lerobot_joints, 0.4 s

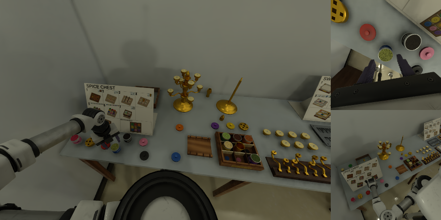R joints -96 106 112 119 85 64 125, 552 282 92, -1 -1 -100, 61 -79 0, 56. Torso joints 686. Base. Head 0 48. Camera 249 0 696, 67 0 -74, 0 -100 0
{"j1.pos": -96.4, "j2.pos": 105.6, "j3.pos": 111.5, "j4.pos": 118.5, "j5.pos": 85.1, "j6.pos": 64.1, "j7.pos": 124.6, "grip.pos": 50, "t1.pos": 686.3, "forward.pos": 0.0, "left.pos": 0.0, "turn_left.pos": 0.0, "pan.pos": 0.0, "tilt.pos": 48.1}

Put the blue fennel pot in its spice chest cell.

{"j1.pos": -95.8, "j2.pos": 104.5, "j3.pos": 113.0, "j4.pos": 118.2, "j5.pos": 86.8, "j6.pos": 63.2, "j7.pos": 123.9, "grip.pos": 50, "t1.pos": 686.3, "forward.pos": 0.0, "left.pos": 0.0, "turn_left.pos": 0.0, "pan.pos": 0.1, "tilt.pos": 48.2}
